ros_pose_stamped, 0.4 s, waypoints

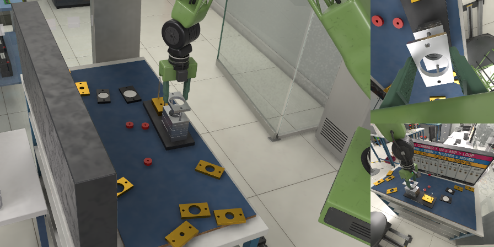R 734 -14 158, -3 2 -100, -62 -78 0, 57. Base. Camera 191 1020 973, 34 -71 -62, -86 -50 9
pose: {position: {x: 0.7338, y: -0.0137, z: 0.1580}, orientation: {x: -0.944, y: 0.331, z: 0.016, w: 0.006}}
gripper: {position: 0.0571}
base: {forward: 0.0000, left: 0.0000, turn_left: 0.000}

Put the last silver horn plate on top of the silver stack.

pose: {position: {x: 0.7336, y: -0.0137, z: 0.1489}, orientation: {x: -0.943, y: 0.331, z: 0.022, w: 0.006}}
gripper: {position: 0.0474}
base: {forward: 0.0001, left: -0.0001, turn_left: 0.000}
